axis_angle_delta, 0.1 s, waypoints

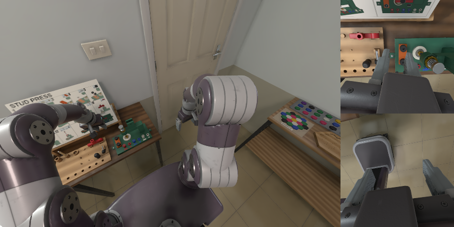R 276 -309 195, 0 0 -100, 0 -100 0, 94. L 528 122 171, 26 -7 -96, -18 -98 2, 30. Base. Camera 7 -40 742, 54 -33 -77, -52 -86 0

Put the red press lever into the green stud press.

right position: 0.0 0.0 0.0; rotation: -0.88 -0.48 -0.03 0.1
left position: 1.2 3.9 -3.0; rotation: 0.12 0.20 0.97 4.6
base: 0.0 -0.1 0.0
